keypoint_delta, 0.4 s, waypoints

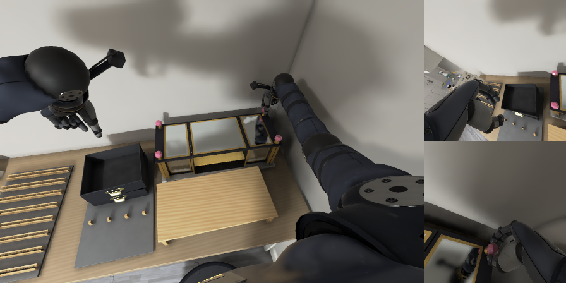R 252 624 680, -1 99 -10, 11 11 99, 20, tips 15 29 124, 24 65 125, 6 64 125, -10 40 62, -21 39 56. L -297 352 316, 0 100 -1, 82 0 -57, 29, tips 15 -25 124, 24 -68 125, 7 -69 125, -10 -40 66, -21 -39 60. Base. Head -25 52. Camera 827, 0 79 62, 100 0 0

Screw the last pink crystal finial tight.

R507499497472502530499499485t502524491i498488496m500488495r500501496l500500497 L500500500503500498496500503t500500500i500500500m500500500r500500500l500500500 B500500500
